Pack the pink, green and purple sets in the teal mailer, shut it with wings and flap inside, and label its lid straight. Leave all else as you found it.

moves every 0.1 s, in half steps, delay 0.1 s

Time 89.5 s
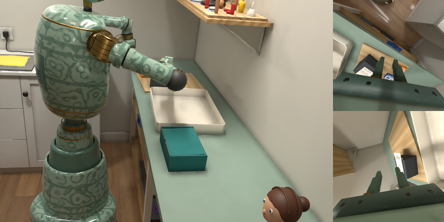C526 R517645697513531594495595469038e522617571 L457651731514599509448500585024e384601752

B511522518
B507514512
R500498494 B504506506
hold
hold
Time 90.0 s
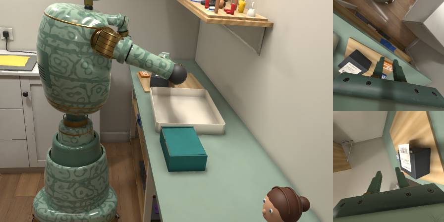C526 R512645712509531595497595469038e523618590 L450651743514599510444500583024e375601762

hold
hold
hold
hold
R512524501498500498514
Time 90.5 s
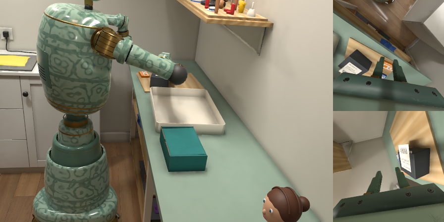C526 R512645712509531595497595469038e523618589 L451651742514599510444500583024e375601762

R526548502496500494500
R536568504493498492500
R540576503492498493500
R538576504492498493500
R534566506493500492500
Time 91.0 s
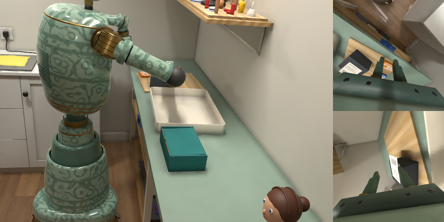C526 R519658713509535593502594465052e522621591 L451651742514599510444500583024e375601762

R521540523
R511512541
R503498552
R501496552
R503496550500500500500
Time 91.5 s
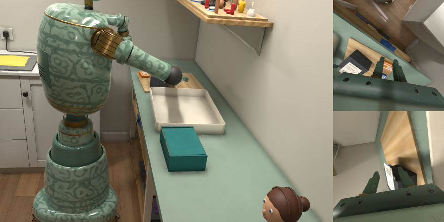C526 R525668722510537592505592462052e519624601 L451651742514599510444500583024e375601762

R503496544
R502496528
hold
hold
hold
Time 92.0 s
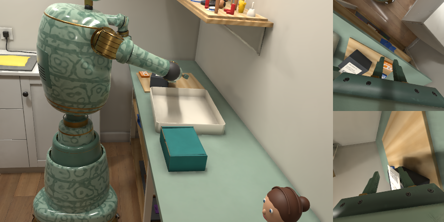C526 R525667730510537592505592462052e516622611 L451651742514599510444500583024e375601762

hold
hold
R498500498500500500460
R498500498500500500460
R500498500500500500460
R500498500500500500483
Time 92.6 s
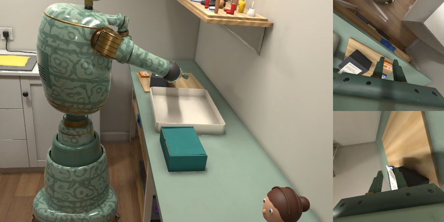C526 R525667730510537592505592462017e517622610 L451651742514599510444500583024e375601762

hold
hold
hold
hold
R500490500
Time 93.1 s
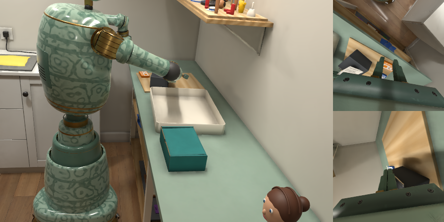C526 R525667730510537592505592462000e517622611 L451651742514599510444500583024e375601762

R500474500
R500462500
R500460502
R498456502
R498450500
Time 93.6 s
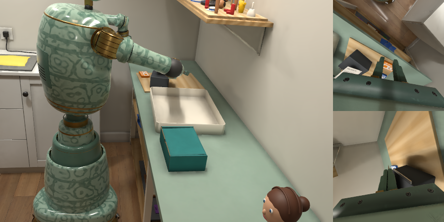C526 R525661730510537592505592462000e519617610 L451651742514599510444500583024e375601762

R498444498
R500442498
R500456498
hold
hold
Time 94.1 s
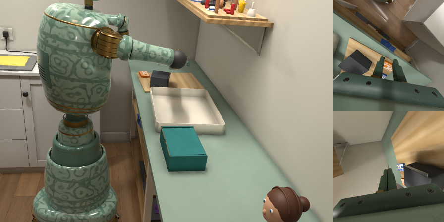C526 R525648730510538592505592462000e522606609 L451651742514599510444500583024e375601762

hold
R498498500
hold
hold
hold
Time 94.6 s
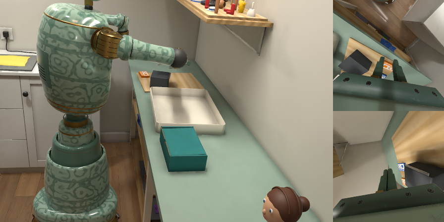C526 R525647730510538592505592462000e523605610 L451651742514599510444500583024e375601762

R498498500
hold
hold
R500498498
hold
B499496497
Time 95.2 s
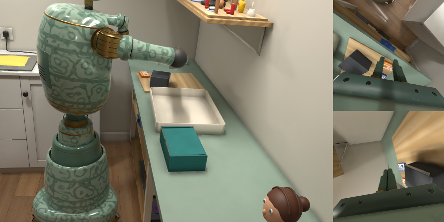C526 R525647730510538592505592462000e523605610 L451651742514599510444500583024e375601762

B496490491
B493482484
B491475477
B488469471
B485464466
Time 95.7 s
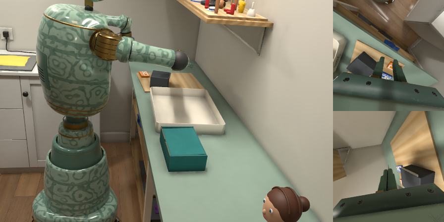C526 R531647717514538592503592461000e524605597 L457651733515599509447500585024e383601756

B483458461
B481453457
B480450454
B479448452
B478447450
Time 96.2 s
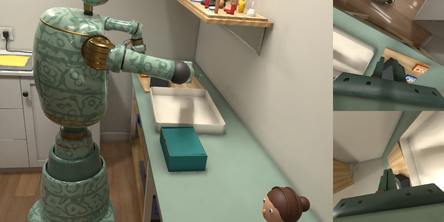C526 R548647673528538588498592462000e522605555 L477651699516599507461500592024e407601733

B477445449
B478447451
B479448452
B480451454
B482455458
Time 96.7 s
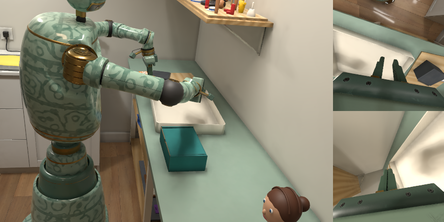C526 R558647620542537583491592463000e512605504 L493651658516599505476499597024e431601700

B484459462
B486464467
B488470472
B491476478
B494483485
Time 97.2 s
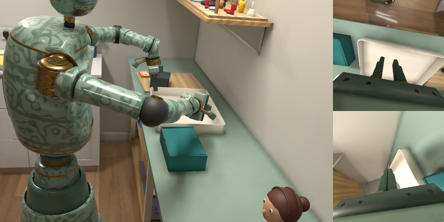C526 R560647571554537575486592464000e499605468 L501651618517599502491499600024e445601673

B497491492
hold
hold
hold
hold
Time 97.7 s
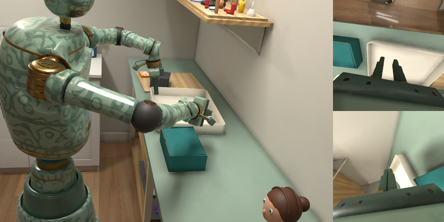C526 R560647562556538574485592465000e495605460 L502651611517599501494500600024e448601667

hold
hold
hold
R481508483502512494500 L517502477498504502476
R464516464503526486500 L535504452494508502500
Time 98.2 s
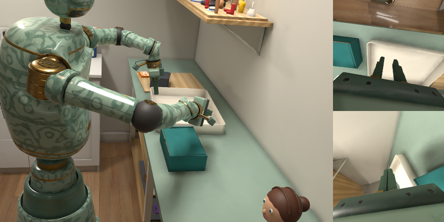C526 R560647562556538574485592465000e495605460 L502651611517599501494500600024e448601667

R461518452505534484500 L550506433492510505500
R459514453507534482500 L557508422490512505500
R457514455507534482500 L559508420490514505500
R455514453507534482500 L561508418488514505500
R455514451505534482500 L561508416488514505500
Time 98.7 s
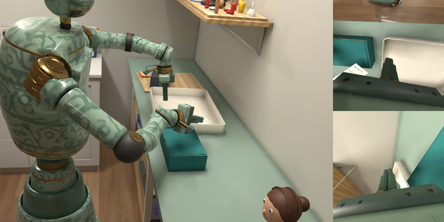C526 R549651552578525557489596473000e483630452 L515653594512599493504507600000e465605655

R455514453505536480500 L561508416490514505500
R459512461507536480500 L561508420490512505500
R466516464507534482500 L559508424490512503500
R466530466507534482500e450552525 L548506437490510503500
R466542466505530484500 L533504454494508500500
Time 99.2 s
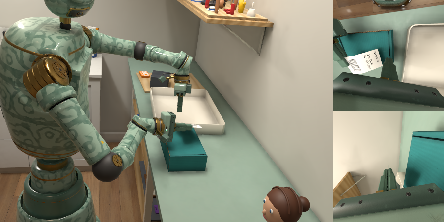C526 R539654541595509531498598480000e468648453 L531656572505598483515516598000e480609635

R475530480503520488500 L518500475496504500500
L505498492
hold
hold
hold
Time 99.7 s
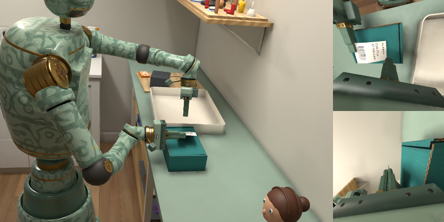C526 R534660536599500516503598483000e461654457 L536656566503598479518520596000e483610628

hold
hold
R500500498
hold
hold
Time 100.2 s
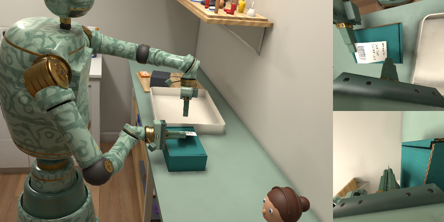C526 R534660536599500516503598483000e461654457 L536656566503598479518520596000e483610628

hold
R494492496500488500500
R491490491500478500500 L498502496
R495506488500484500500 L492518476
R499526490 L485538457
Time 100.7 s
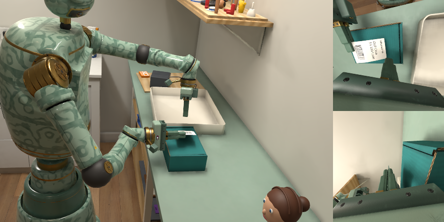C526 R533659535597500524504598483000e462652451 L536657566503598479518520596000e483610628

R502534494 L483548453
R502530494 L485550459
R500526494 L490550473
R498522494 L495548488
R500512498 L500534500
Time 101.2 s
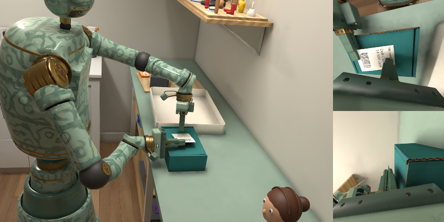C526 R534667533596500526505598483000e461652450 L532670555503598480518520596000e483617622

L500520502
R500498500 L498514500
L498514500
hold
L500510500
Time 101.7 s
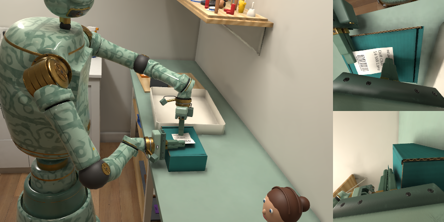C526 R534668533596500526505598483000e460652450 L532674555504598479519520596000e482620621

hold
hold
R501494492500500500513
R503488484
R506492474
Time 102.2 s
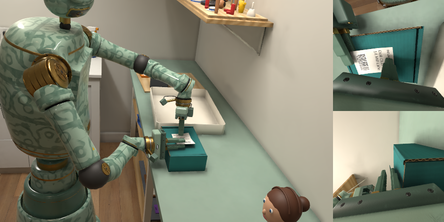C526 R534668532597500526505598483013e460652450 L532675555503598479519520596000e482620621

R506494470
R496490464e498482462
R477480461
R459470453
R447462447 L500506500
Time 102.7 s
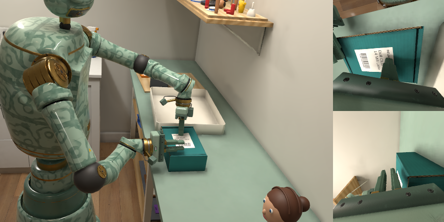C526 R531664523596500526504598483013e459649441 L532675555503598479519520596000e482620621

R449464451 L500494500
R460472463 L500482494
R479482479 L506482464
R492492493 L510492437
L509510449
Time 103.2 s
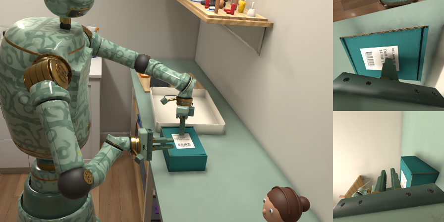C526 R521657513596500526504598483013e452644429 L533672550503598479519520596000e484619618

L503520480
R500498502 L498516500
L498504504
L498494502
L500482496
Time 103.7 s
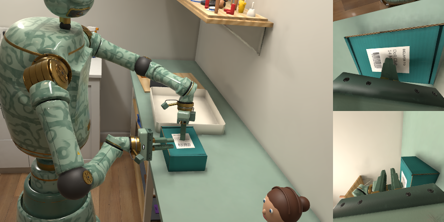C526 R521657513597500526504598483013e452644429 L534674546503598479519520596000e485620612

L506482466
L510492437
L507510449
L503522482
L500518500
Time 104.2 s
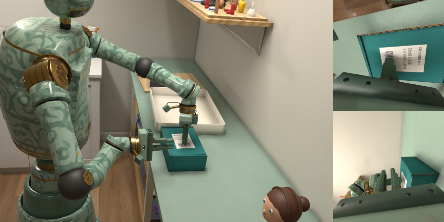C526 R521657513597500526504599483013e452644429 L535674536503598480518519596000e487618603

hold
hold
hold
hold
R500500500500500500540 L498476504500500500540
R500500500500500500540 L495444510500500500540
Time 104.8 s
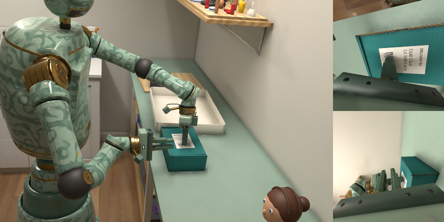C526 R521657513597500526505598483013e452644429 L535674536503598479519520596000e487619603

R498498500500500500540 L488426527500500498540
R498498500500500500514 L479428545500500500530
L470436560
L466444568
L465450572e481480575
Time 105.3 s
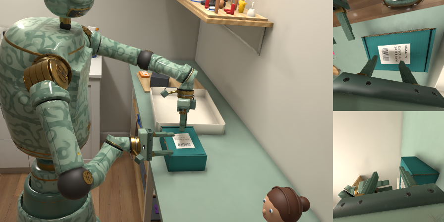C526 R521657513597500526504599483059e451644429 L531658545504598479518520596060e487611615

L466454570
L472460560
L477468546
L486482527
hold
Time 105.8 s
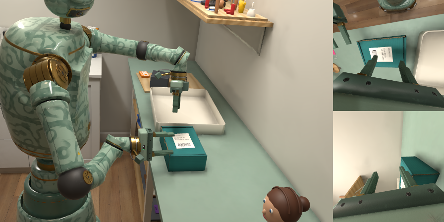C526 R521657513597500526504599483059e451644429 L524647561504598479518520596060e482606632

hold
hold
R489486479
R477470455e487464453
R470460438
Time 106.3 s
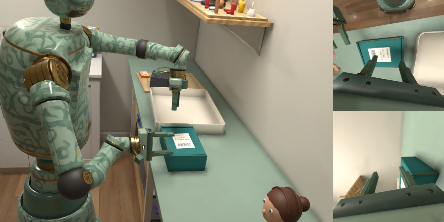C526 R521656512597500526504599483059e451643427 L523647563503598479518520596060e482605633

R472456434
R474460442
R479468455
R488482475500500498500
hold
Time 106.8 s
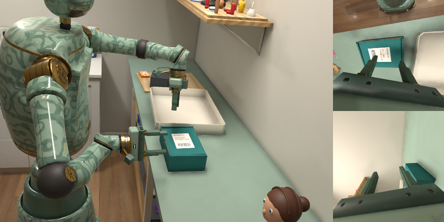C526 R513647496596501526504599483059e444630413 L523646563503598479518520596060e482605633

hold
hold
hold
hold
hold
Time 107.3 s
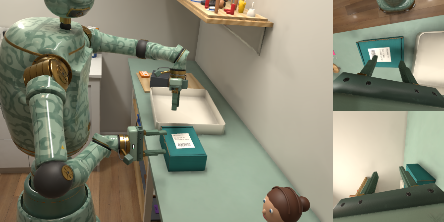C526 R513646495597500526505598483059e443629412 L523647563503598479518520596060e482605633

hold
hold
hold
hold
hold
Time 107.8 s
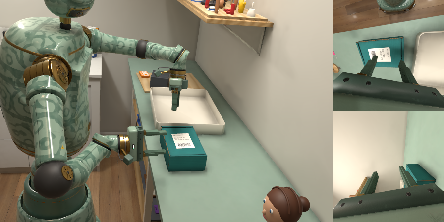C526 R513646495597500526505598483059e443629412 L523647563503598479518520596060e482605633

done
